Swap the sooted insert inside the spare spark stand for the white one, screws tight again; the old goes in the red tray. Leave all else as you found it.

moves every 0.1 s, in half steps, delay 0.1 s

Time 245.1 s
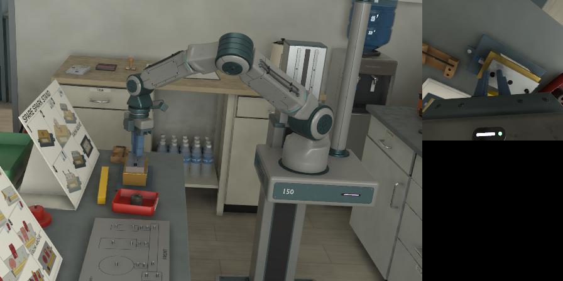C520 R455671661500600500570500428016e523575620

R500500500500372500500
R500498500500374500500
R500498500502374500500
R500498500502372500500
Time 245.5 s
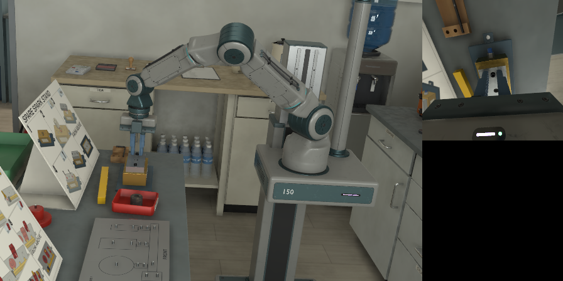C520 R455671661500600500600500509016e523569628

R502500500500372500500
R501500502500372498500
R500500500500372500500
R500498498500372500500
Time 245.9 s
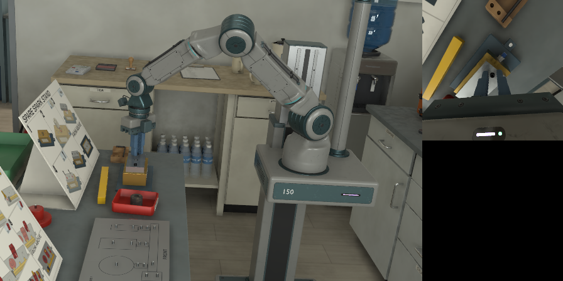C520 R455671661500600500545500589016e524564638

R500500500502374500500
R500500500502374500500
R500500500500374500500
R502498500500372500500
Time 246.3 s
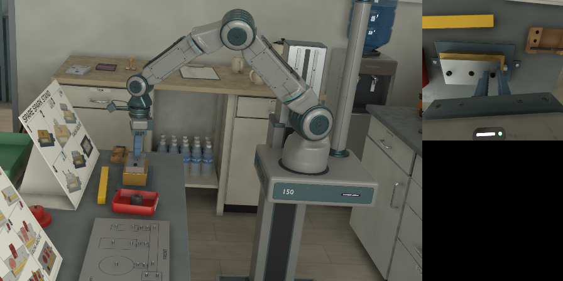C520 R455671661500600500469500595016e525561645

R500498500502372500500
R500500500502372500500
R500500500500374500500
R500500500500374500500
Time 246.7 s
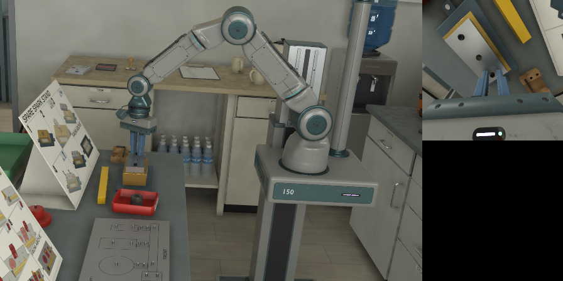C520 R455671662500600500406500535016e525560653

R500500500502372500500
R500500500502372500500
R500500500500374500500
R502498500500382500500
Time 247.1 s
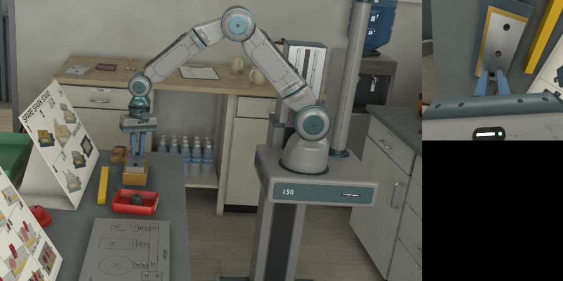C520 R455671662500600500420500440016e525559664

R502500500500422500500
R500500500500468500500
hold
hold
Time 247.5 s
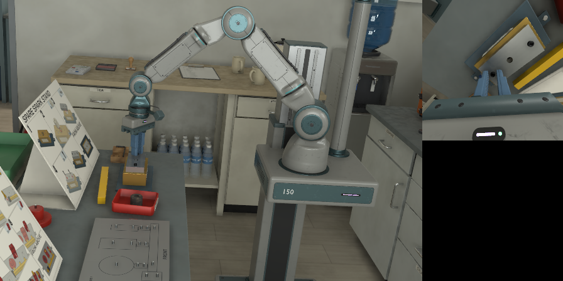C520 R455671662500600500445500416016e525559667

hold
R500500500500550500484
R500500500500600500500
R500498498500626500500
R500498498500626500500
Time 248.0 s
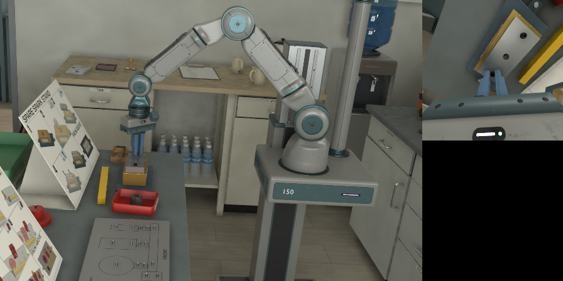C520 R455671662500600500415500448008e525559662

R500498498498628500500
R500500498498628500500
R499500498500628500500
R499500498500626500500
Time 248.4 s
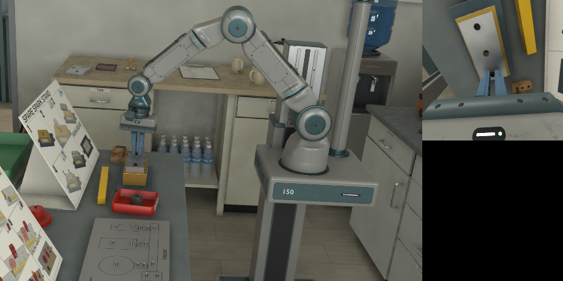C520 R455671662500600500406500534008e525560654

R499500498500628500500
R498500500500628502500
R498500500500628502500
R498500500500626502500
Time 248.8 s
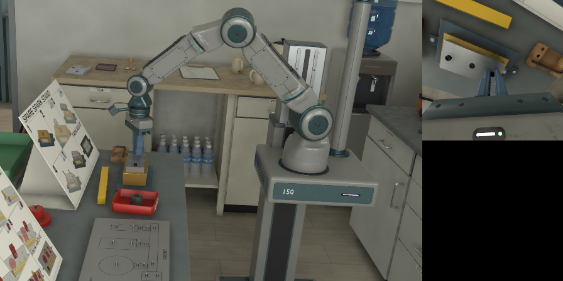C520 R456671662501600500457500590008e525561647

R498500500498626500500
R498500500498628500500
R498500500500628500500
R498500501500628502500
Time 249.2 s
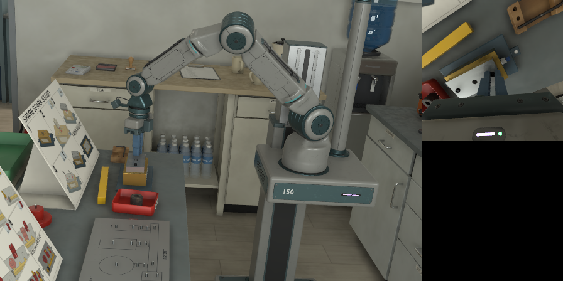C520 R456671661501600499553500585008e524564637

R498500501500628500500
R498500501500628500500e496528450
R498500501502628500500
R500500502502628500500
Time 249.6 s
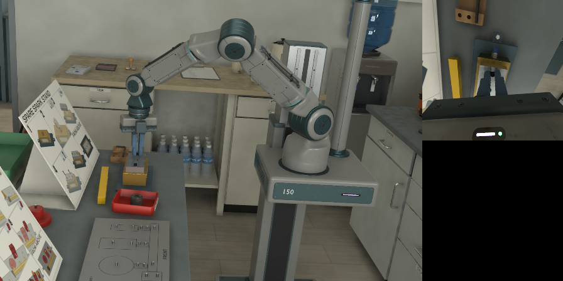C520 R455671661501600499597500523008e524568630

R500500502500628500500
R500500502500628500500
R500500500500628500500
R500500500502628500500
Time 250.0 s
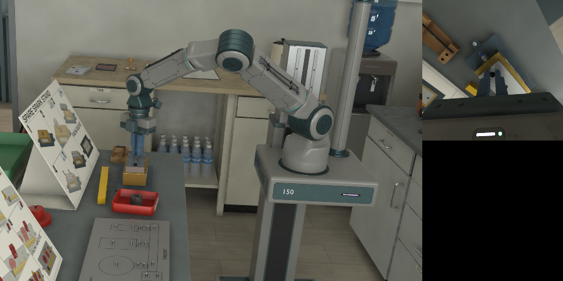C520 R455671661500600499579499438009e523574622

R500500500500628500500
R500502500500620500500
R500502500500580500500
R502502500502534500500
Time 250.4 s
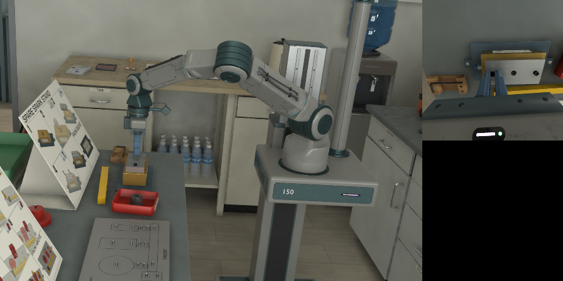C520 R455671661500600499504499400009e522580615

hold
hold
R502502500500500500510
R502502500500500500506
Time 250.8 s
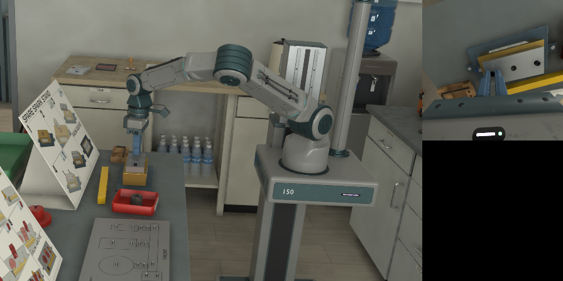C520 R455671661499600500489500401009e522581614

hold
R500500500
R500498500500498500500
R500490500500484500500
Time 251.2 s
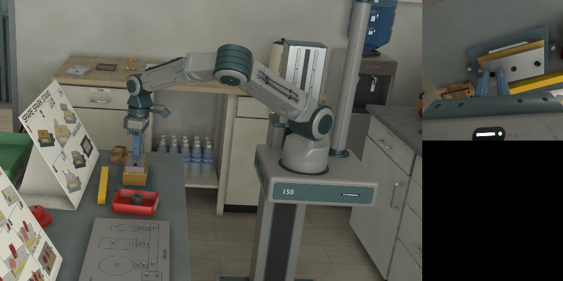C520 R455671661499600500489500401015e522581614

R500480502500464502500
R499476504502432507500e515468514
R498478508503406511500e519458523
R495480513505390512500e516452533
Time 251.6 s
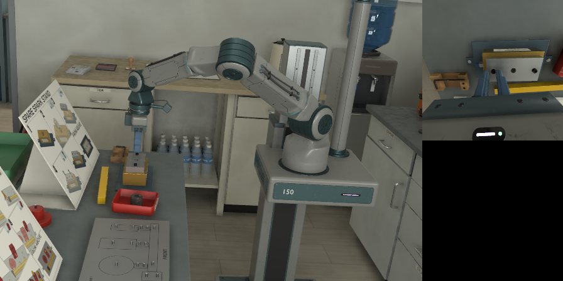C520 R455667662496600500522501402015e524577616

R492482523507388512500e511452546
R490488531509388513500e508456551
R490492532511388513500
R489494534515388512500
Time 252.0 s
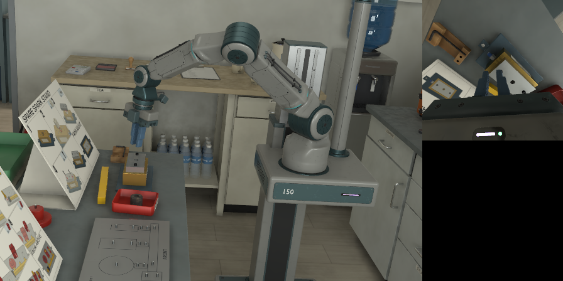C520 R453664667487599499589511455015e527566627

R489496536517388513500
R489498536519388513500
R488498538521388514500
R489498536526390513500
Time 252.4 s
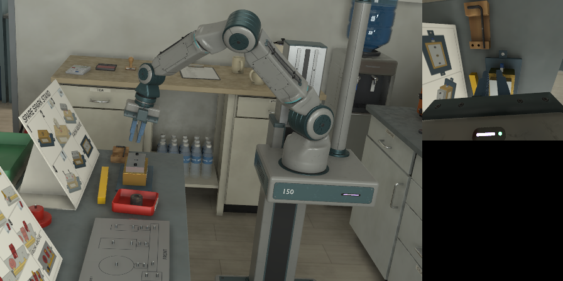C520 R451664674480598498595520523015e527561636

R489500536528390513500
R489502534530390514500
R489504536531392514500
R489508534533392515500
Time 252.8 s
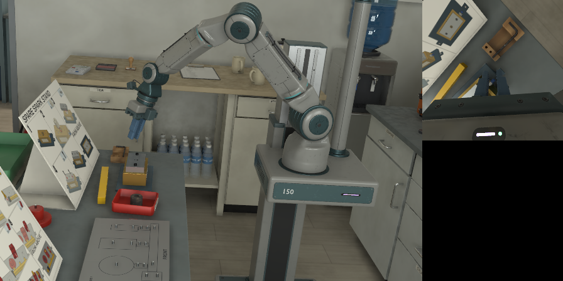C520 R449664681472596498549516585015e529557649

R489512534535394515500
R490518532538394514500
R491520527540394514500
R493522521544396515500
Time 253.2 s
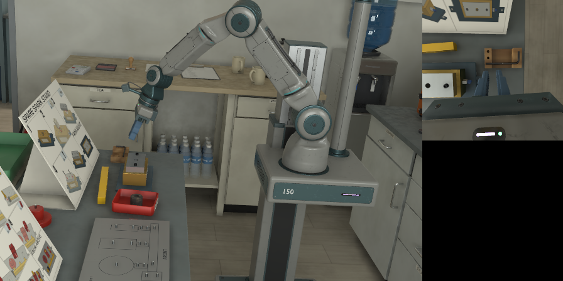C520 R446667688464593498477494597015e529555663

R496522516546398516500
R498522510547398516500
R499520506548398514500
R499518504550400515500
